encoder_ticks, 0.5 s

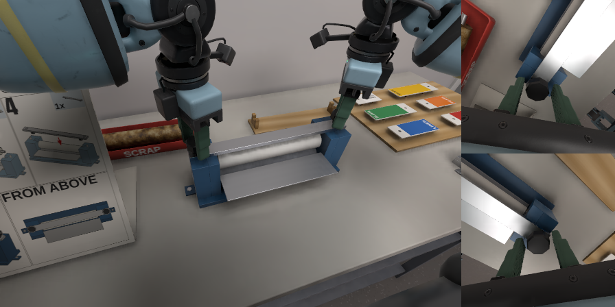R joints 128 60 -80 101 -83 106 -6, 500 -347 133, 0 0 -100, 75 -66 0, 43. L joints 138 4 -94 78 -72 92 5, 499 -44 134, 1 1 -100, -94 -34 -1, 43. Torso joints 370. Base. Head -16 45. Camera 205 -23 394, 68 -20 -70, -28 -96 0
3502,2726,1139,3193,1108,3251,1975,43,3621,2088,983,2941,1230,3091,2101,43,370,0,0,2048,1860,2557

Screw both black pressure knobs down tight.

3486,2725,1164,3195,1101,3260,1252,43,3679,2081,906,2937,1304,3037,2797,43,369,0,0,2048,1861,2557
